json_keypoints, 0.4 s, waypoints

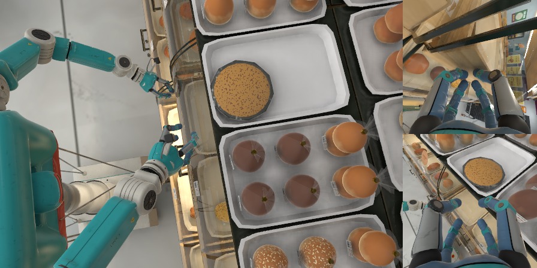R 516 73 493, 54 59 -60, 29 -80 -52, 44, tips 0 -29 123, 29 0 123, 0 29 123, -28 0 123. L 479 349 18, 75 -49 -44, 59 21 78, 16, tips 0 17 124, 13 0 123, 0 -13 123, -13 0 123. Camera 530 -70 1310, 4 17 -98, 99 -17 1
{"right": {"points": [451.3, 2.2, 564.9, 506.3, 98.6, 509.3, 525.0, 47.4, 475.7], "thumb": [0.0, -28.6, 123.5], "index": [28.6, 0.0, 123.2], "middle": [0.0, 28.9, 123.4], "ring": [-28.4, 0.0, 123.3]}, "left": {"points": [389.0, 408.0, 70.9, 489.8, 352.5, 32.3, 468.3, 345.0, 4.0], "thumb": [0.0, 16.6, 124.5], "index": [13.4, 0.0, 122.7], "middle": [0.0, -13.1, 123.1], "ring": [-13.0, 0.0, 122.8]}}

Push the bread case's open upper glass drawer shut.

{"right": {"points": [452.3, 2.0, 564.6, 507.3, 98.4, 508.9, 525.9, 47.2, 475.4], "thumb": [0.0, -29.1, 123.4], "index": [28.9, 0.0, 123.1], "middle": [0.0, 28.8, 123.4], "ring": [-28.5, 0.0, 123.1]}, "left": {"points": [398.4, 407.5, 70.9, 500.0, 352.5, 33.1, 477.2, 344.5, 3.1], "thumb": [0.0, 18.6, 124.8], "index": [13.5, 0.0, 122.7], "middle": [0.0, -13.4, 123.2], "ring": [-13.5, 0.0, 122.8]}}
